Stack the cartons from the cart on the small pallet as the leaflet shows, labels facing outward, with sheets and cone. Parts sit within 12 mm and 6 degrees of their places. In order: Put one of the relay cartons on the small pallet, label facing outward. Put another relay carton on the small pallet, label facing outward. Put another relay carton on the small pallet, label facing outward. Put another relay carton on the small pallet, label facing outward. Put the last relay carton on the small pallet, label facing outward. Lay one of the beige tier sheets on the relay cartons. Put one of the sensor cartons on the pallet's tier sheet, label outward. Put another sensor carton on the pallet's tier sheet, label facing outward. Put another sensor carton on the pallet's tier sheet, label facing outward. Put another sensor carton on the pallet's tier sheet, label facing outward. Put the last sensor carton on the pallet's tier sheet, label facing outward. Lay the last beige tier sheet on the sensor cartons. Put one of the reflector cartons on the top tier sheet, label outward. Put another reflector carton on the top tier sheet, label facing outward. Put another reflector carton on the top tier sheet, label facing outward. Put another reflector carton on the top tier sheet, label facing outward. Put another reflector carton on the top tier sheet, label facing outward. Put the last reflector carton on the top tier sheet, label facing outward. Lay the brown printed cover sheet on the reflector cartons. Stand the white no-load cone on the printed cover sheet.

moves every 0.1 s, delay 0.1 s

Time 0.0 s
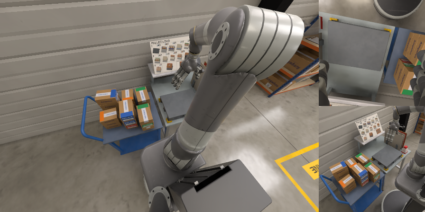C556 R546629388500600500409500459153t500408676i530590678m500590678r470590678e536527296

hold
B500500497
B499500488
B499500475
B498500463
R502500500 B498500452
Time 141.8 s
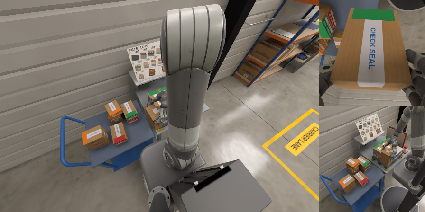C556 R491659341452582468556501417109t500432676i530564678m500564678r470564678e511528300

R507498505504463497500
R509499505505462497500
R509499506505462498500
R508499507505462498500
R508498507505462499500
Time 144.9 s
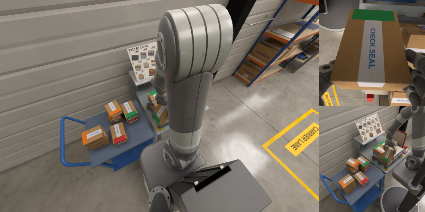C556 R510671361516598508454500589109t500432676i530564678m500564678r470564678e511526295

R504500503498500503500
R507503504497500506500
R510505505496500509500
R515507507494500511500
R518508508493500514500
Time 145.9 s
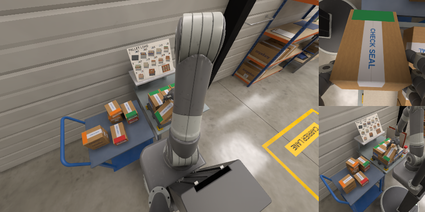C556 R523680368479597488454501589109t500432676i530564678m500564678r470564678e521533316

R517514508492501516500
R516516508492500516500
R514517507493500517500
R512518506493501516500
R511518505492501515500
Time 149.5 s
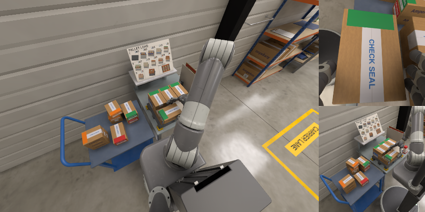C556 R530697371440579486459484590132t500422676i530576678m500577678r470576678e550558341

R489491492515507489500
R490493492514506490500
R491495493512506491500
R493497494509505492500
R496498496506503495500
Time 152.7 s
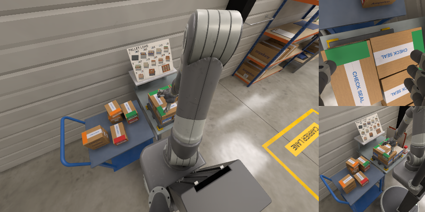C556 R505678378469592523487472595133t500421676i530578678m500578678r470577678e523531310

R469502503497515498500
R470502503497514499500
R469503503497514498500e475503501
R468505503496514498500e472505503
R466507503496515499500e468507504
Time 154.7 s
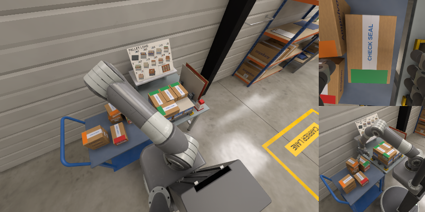C556 R427703386496600507587500548134t500420676i530578678m500578678r470577678e454564315

R501500501
hold
hold
R499505498
R498512497500499500500
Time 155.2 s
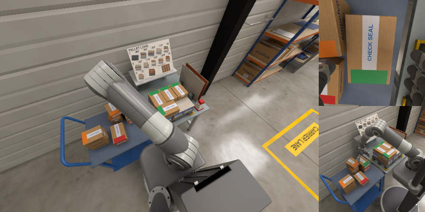C556 R427703386495600507587501549134t500420676i530578678m500578678r470577678e454564316

R499524498
R499533500
R500537500
R500534500
R500524500
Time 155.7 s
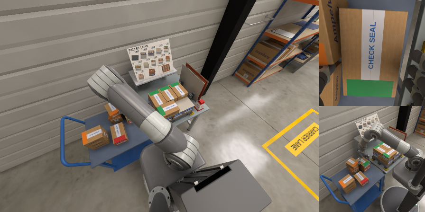C556 R426717385496600507587500550134t500420676i530578678m500578678r470577678e451572320

R500514500t500505500i500495500m500496500r500496500
R500506499t500512500i500487500m500489500r500488500
Rt500512500i500487500m500489500r500488500
Ri500487500m500489500r500488500
Rt500501500i500488500m500489500r500488500
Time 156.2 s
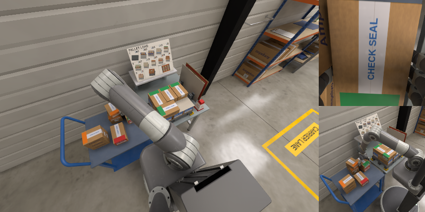C556 R426724385495600507587501550117t500429676i530567678m500569678r470568678e450577323

Rt500494500i500499500m500501500r500499500
Rt500505502i500497501m500499501r500497501
Rt500517503i500494501m500496501r500495501
Rt500526502i500489501m500488501r500490501
Rt500522501i500488500m500488500r500489500
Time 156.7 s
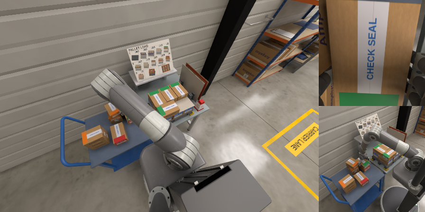C556 R426724385495600507587501549113t500428677i530564678m500565679r470565678e450577323

R501499501t500523500i500483500m500484500r500484500
R501497501
R501495501
R500492500
R500489500
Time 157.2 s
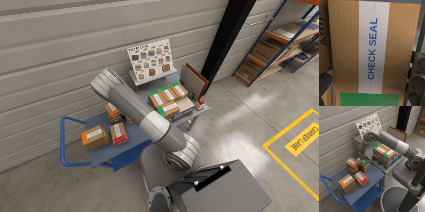C556 R426724385496600507587500550109t500431677i530563678m500563679r470564678e450577323

R500487500
R500486500
R500489499
R500493500
R500496500
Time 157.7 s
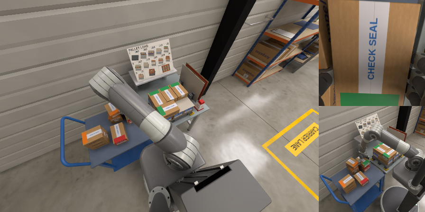C556 R426718385495600507587501550109t500431676i530563678m500563679r470564678e451573321

hold
hold
hold
R500493500
R501486500
R502474500
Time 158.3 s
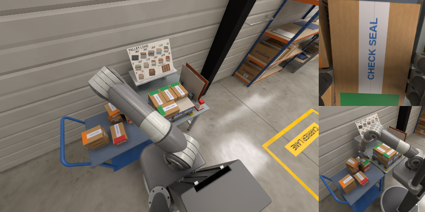C556 R426717385496600507587500550109t500431676i530563678m500563679r470564678e451573320

R505464500501498500500
R514453501501495500500
R527447501500492500500
R543447502500487500500
R556451504500483500500
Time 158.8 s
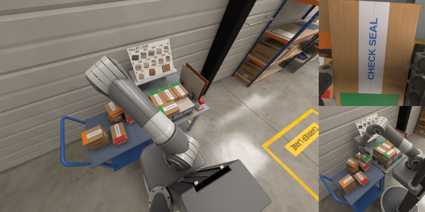C556 R433697385495600507583500555109t500431676i530563678m500563679r470564678e460558315

R565461504499481500500
R569471504499479500500
R570484503499478500500
R570492504500479499500
R569497504500479499500
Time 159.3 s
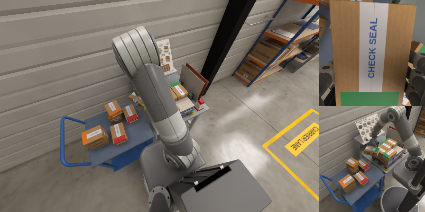C556 R466679387492600505557500582109t500431676i530563678m500563679r470563678e486540315

R569498504500479500500
R570498503499479500500
R570498503499479500500
R568498504500479500500
R568498504500479500500
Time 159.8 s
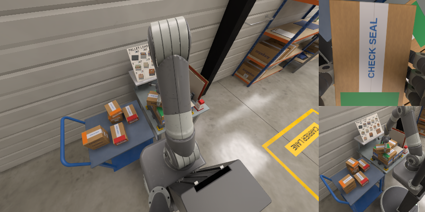C556 R504679389491600501519501598109t500431676i530563678m500563679r470563678e506537321

R568498503500480500500
R569499504500480499500
R568499504500479499500
R566498504500480500500
R559498502500483500500
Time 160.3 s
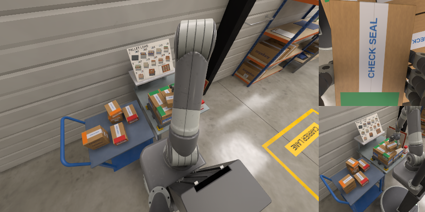C556 R542679391492600498479500598109t500431676i530563678m500563679r470563678e524540327

R548501502500485500500
R532509502500490499500
R520517502500494499500
R508527500
R501534499
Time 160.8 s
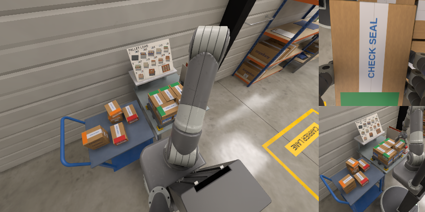C556 R565683392492600495456501590109t500431676i530563678m500563679r470563678e536545333

R496533498e502516517
R495527497e500513514
R495517497501500500500
R497509498
R498504498
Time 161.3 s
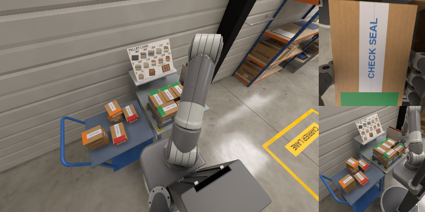C556 R564699391492600496455501589109t500430676i530562678m500563679r470563678e539553341

hold
hold
R498504499t500512501i500493500m500494500r500493500
Rt500501500i500500501m500500501r500500501
Rt500499500i500502500m500502500r500502500
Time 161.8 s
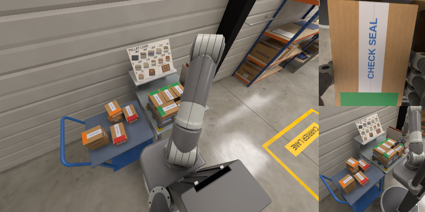C556 R564700391491600497455499589110t500430676i530562678m500562678r470562678e540553341

Rt500498500i500502500m500503500r500503500
Rt500497500i500503500m500503500r500503500
R498500500t500494500i500509500m500507500r500508500
Ri500508500r500507500
Ri500505500
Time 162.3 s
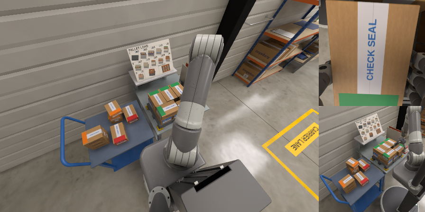C556 R564701391492600496455500589120t500424676i530568678m500568679r470568678e539554341

Rt500501500
Rt500503500
R500499499501500500500t500503500
R499498499503500500500t500502500
R498495498506500501500
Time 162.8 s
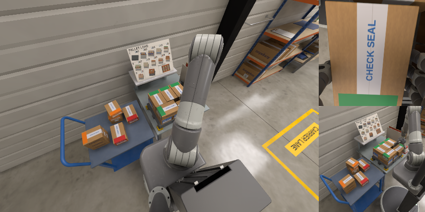C556 R564701391492600497455499589124t500424676i530573678m500572679r470572678e539553341

R496492498510500502500
R496489497513500503500
R496488496514500503500t500501500
R496490497513501503500
R496493499509501502500
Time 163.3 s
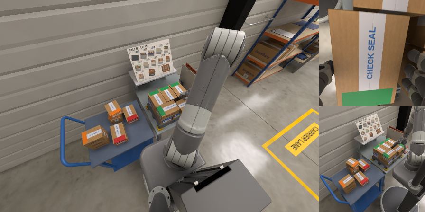C556 R562696390489598518456479587125t500424675i530573678m500572679r470572678e546546330

R496495503505500501500t500503501
R494498509503500501500
R493499512t500504501
R494500512
R494500511t500505501
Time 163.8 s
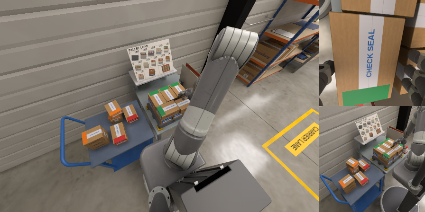C556 R559694393487596525456472586126t500423675i530573678m500572679r470572678e550544326

R495500508t500505501
R497500506t500506501
hold
hold
R501500498t500505501
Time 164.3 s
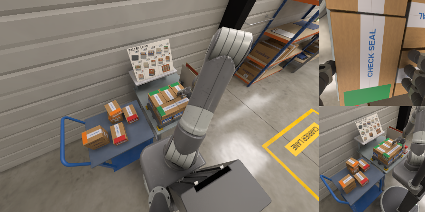C556 R557694396487596525457472586124t500425676i530573678m500572679r470572678e549545328

hold
hold
hold
R500495500t500502500
R500488500
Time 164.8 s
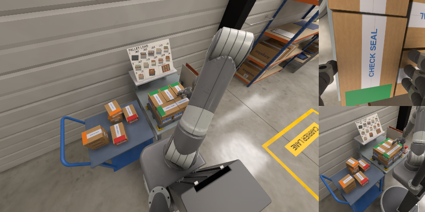C556 R558694396487596525457472586122t500427676i530573678m500572679r470572678e549545328

R501477503500501500500t500501500
R502468507499504500500
R507461518498511501500t500501500
R511458529498518502500t500504500i500495500m500497500r500496500
R517464543498526502500t500511500i500487500m500489500r500489500
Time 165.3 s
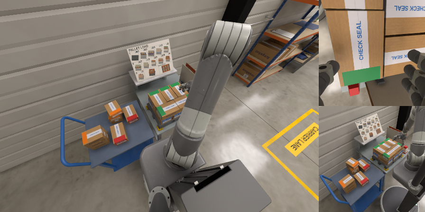C556 R560678402489596526467472590121t500427676i530573678m500572679r470572678e542539323

R521474553497532503500r500489500
R523486560497536503500i500487500m500489500r500489500
R525495562498538503500t500505500i500487500m500489500r500488500
R524499561499537504500t500504500i500488500m500489500r500488500
R524500559500536504500t500506500i500488500m500489500r500488500
